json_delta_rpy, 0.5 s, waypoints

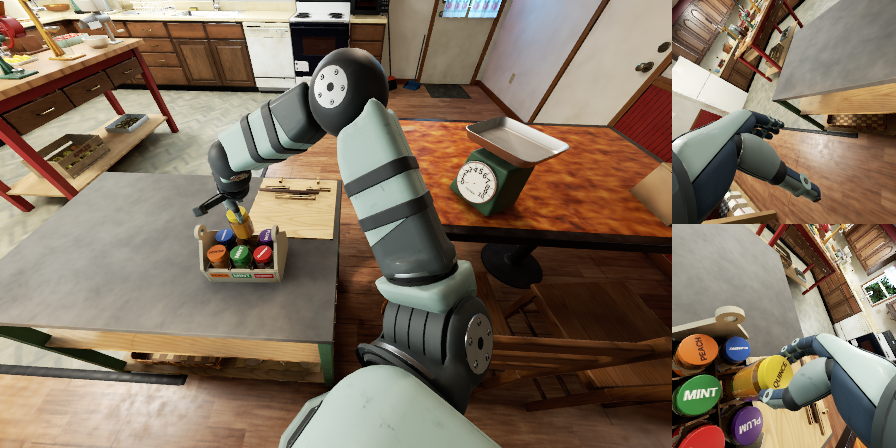R 594 -229 188, -2 0 -100, 98 -22 -2, 43, tips 13 11 105, 21 66 105, 5 67 105, -9 36 46. L 471 351 283, 0 0 -100, -100 0 0, 81, tips 13 10 103, 18 -89 104, 3 -89 105, -11 -90 102. Base. Head -50 48. Camera 105 -60 640, 43 -51 -74, -77 -64 0

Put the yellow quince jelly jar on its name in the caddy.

{"right": {"position": {"x": 0.8, "y": 0.1, "z": -17.7}, "rotation": {"roll": -0.1, "pitch": -0.6, "yaw": 0.0}, "grip": 0.34, "thumb": {"thumb_x": 3.0, "thumb_y": 27.0, "thumb_z": -6.0}, "index": {"index_x": -1.5, "index_y": -13.2, "index_z": -2.1}, "middle": {"middle_x": -0.4, "middle_y": -14.5, "middle_z": -4.2}, "ring": {"ring_x": 0.5, "ring_y": -0.4, "ring_z": 0.3}}, "left": {"position": {"x": -0.5, "y": 0.1, "z": 0.2}, "rotation": {"roll": 0.1, "pitch": 0.0, "yaw": 0.0}}, "base": {"forward": -0.1, "left": -0.1, "turn_left": 0.0}}
